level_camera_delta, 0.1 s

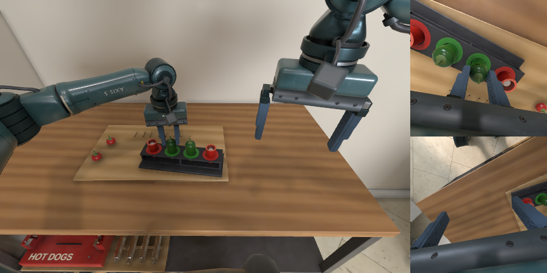R 154 207 244, 0 100 0, -97 0 25, 110. L -106 382 432, 0 100 -1, -99 0 -11, 30. Base. Camera 481, 0 65 76, 100 0 0

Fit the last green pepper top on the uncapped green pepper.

R500500500 L500501499500500500515 B500500500
